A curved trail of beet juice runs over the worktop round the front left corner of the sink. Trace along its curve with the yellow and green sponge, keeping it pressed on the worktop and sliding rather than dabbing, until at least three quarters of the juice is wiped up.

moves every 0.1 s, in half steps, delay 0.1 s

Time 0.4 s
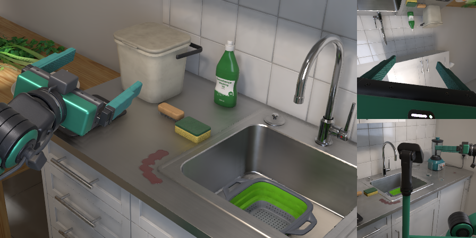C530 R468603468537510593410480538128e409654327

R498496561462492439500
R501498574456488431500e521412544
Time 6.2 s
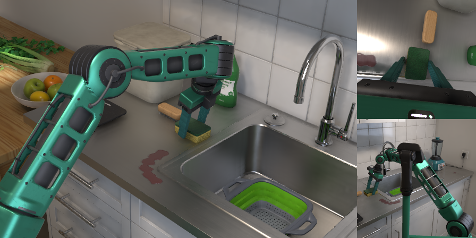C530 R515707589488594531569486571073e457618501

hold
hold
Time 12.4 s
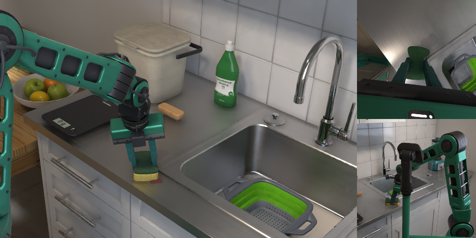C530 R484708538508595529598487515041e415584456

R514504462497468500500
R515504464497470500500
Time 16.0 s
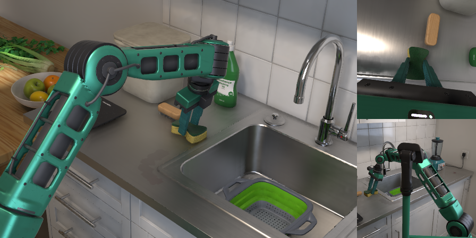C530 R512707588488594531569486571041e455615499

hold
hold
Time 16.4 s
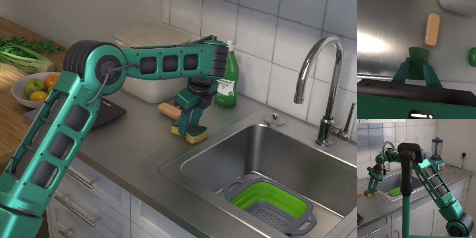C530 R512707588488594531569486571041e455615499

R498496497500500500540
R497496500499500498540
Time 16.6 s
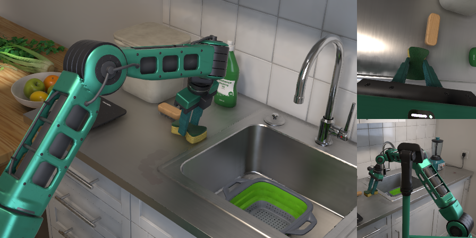C530 R512706588488594531569486571041e455615499

R498490497499500498540
R498480494500500500521
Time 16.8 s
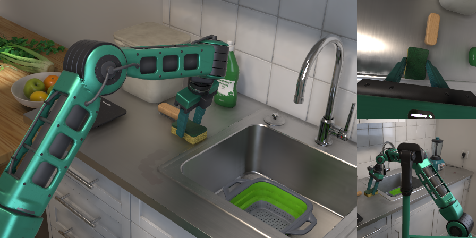C530 R512705588488595530569486571081e455615499

R504452482
R504428475500500500540
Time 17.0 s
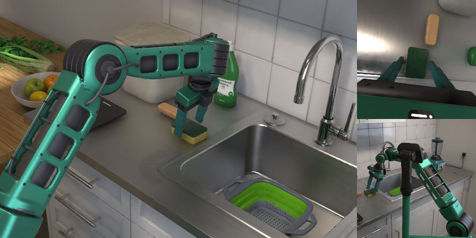C530 R513702587488594531570486571081e456614497

R500410460500500500540
R492412453500500500540
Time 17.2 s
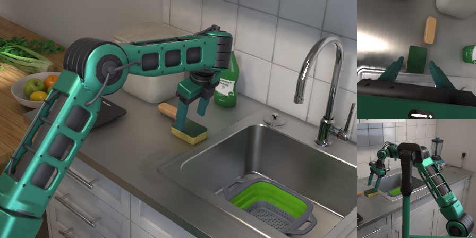C530 R514694583488594531569486571101e456611493

R490420450500500500527
R486442461
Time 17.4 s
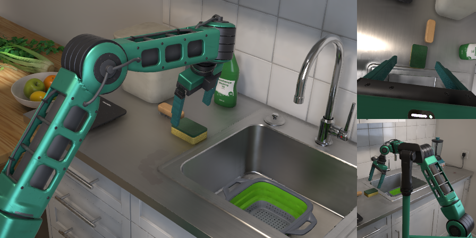C530 R513684578488594531570486570128e455607487

R491464472
R491476482
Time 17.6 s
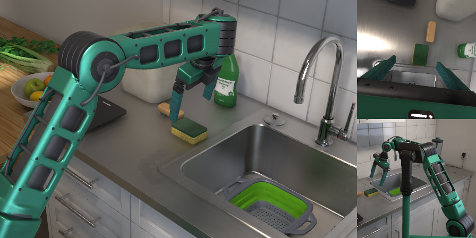C530 R512680574488594531570486570128e455605484

R494492492
R493496498
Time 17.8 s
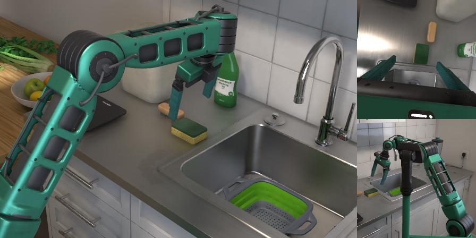C530 R512679574488594531570486570128e455605483

hold
hold
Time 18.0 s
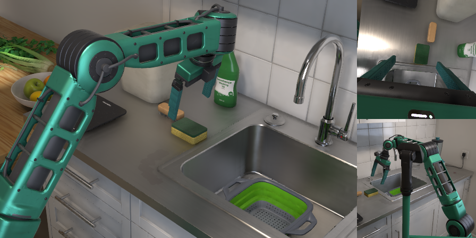C530 R512679574488594531570486571128e455605483

hold
hold
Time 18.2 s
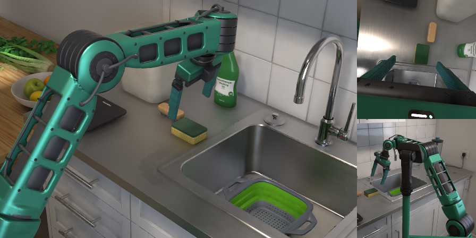C530 R512679574488594531570486571128e455605484

hold
R494502499
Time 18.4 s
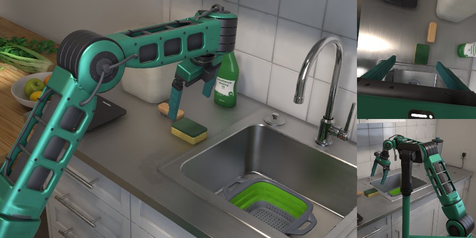C530 R512679574488594531570486571128e455605484

hold
hold
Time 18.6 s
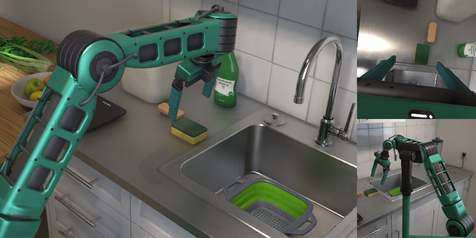C530 R512679574488594531570486571128e455605484

hold
hold
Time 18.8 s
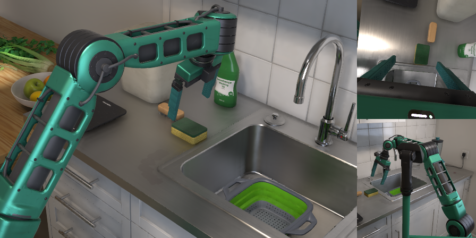C530 R512679574488594531570486571128e455605484

hold
hold
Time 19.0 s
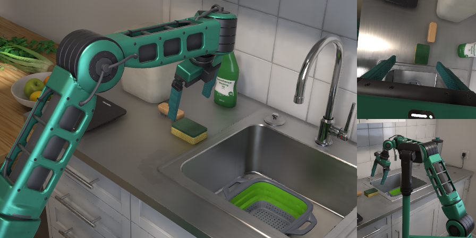C530 R512679574488594531570486571128e455605484

hold
hold
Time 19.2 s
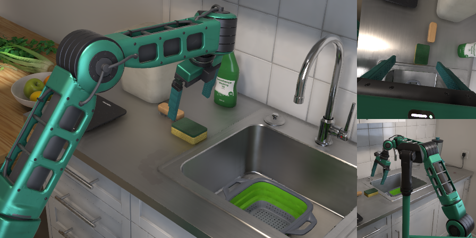C530 R512679574488594531570486571128e455605484

hold
hold
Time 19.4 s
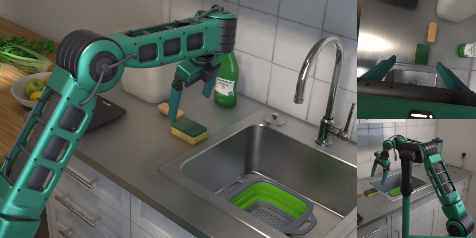C530 R512679574488594531570486571128e455605484

hold
hold
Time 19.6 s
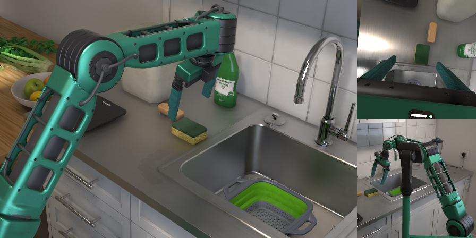C530 R512679574488594531570486571128e455605484

hold
hold
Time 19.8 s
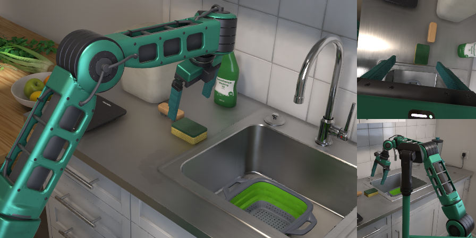C530 R512679574488594531570486571128e455605484

hold
hold
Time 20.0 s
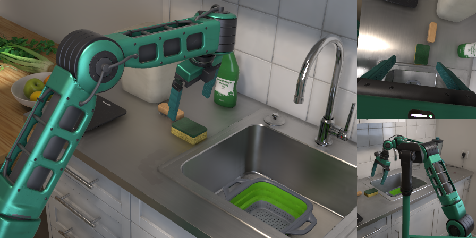C530 R512679574488594531570486571128e455605484

done
